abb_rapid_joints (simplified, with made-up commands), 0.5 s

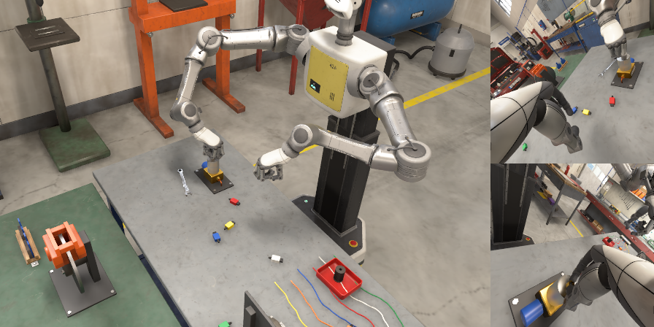R joints 88 44 -117 74 -23 55 70, 604 -104 119, 0 -1 -100, -49 87 -1, 0, tips 18 38 122, 19 61 124, 7 48 68, -12 47 60. L joints 51 74 -56 133 55 -60 46, 573 224 227, 0 0 -100, -86 50 0, 12, tips 16 -31 122, 18 -70 123, 7 -47 80, -11 -44 71. Torso joints 783. Base. Camera 1364 1168 1299, -46 -63 -63, -82 57 3
T_ROB_R: MoveAbsJ [87.8,44.1,-116.7,74.1,-23.1,55.4,70.1], v10, fine, tool0;
T_ROB_R: g_MoveTo 0.3;
T_ROB_R: Set_thumb [17.6,38.0,121.7];
T_ROB_R: Set_index [19.0,60.6,123.7];
T_ROB_R: Set_middle [6.8,48.4,67.7];
T_ROB_R: Set_ring [-11.6,46.8,60.1];
T_ROB_L: MoveAbsJ [51.3,73.7,-56.0,132.9,55.2,-59.9,46.3], v10, fine, tool0;
T_ROB_L: g_MoveTo 11.8;
T_ROB_L: Set_thumb [16.4,-30.7,122.1];
T_ROB_L: Set_index [18.1,-70.4,123.3];
T_ROB_L: Set_middle [6.8,-46.9,80.2];
T_ROB_L: Set_ring [-10.8,-43.5,71.4];
Set_torso [783.1];
Set_base [0.0,0.0,0.0];

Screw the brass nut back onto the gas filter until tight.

T_ROB_R: MoveAbsJ [96.5,52.4,-131.0,102.0,-15.4,0.5,114.0], v300, fine, tool0;
T_ROB_R: g_MoveTo 0.0;
T_ROB_R: Set_thumb [20.4,65.6,107.6];
T_ROB_R: Set_index [25.6,34.0,104.4];
T_ROB_R: Set_middle [6.8,48.4,67.6];
T_ROB_R: Set_ring [-11.6,46.9,60.1];
T_ROB_L: MoveAbsJ [51.3,73.8,-56.0,132.9,55.3,-60.0,46.3], v10, fine, tool0;
T_ROB_L: g_MoveTo 12.2;
T_ROB_L: Set_thumb [16.2,-30.3,122.3];
T_ROB_L: Set_index [17.2,-70.7,123.7];
T_ROB_L: Set_middle [7.0,-46.5,80.4];
T_ROB_L: Set_ring [-10.8,-43.7,70.9];
Set_base [-0.2,0.0,0.0];
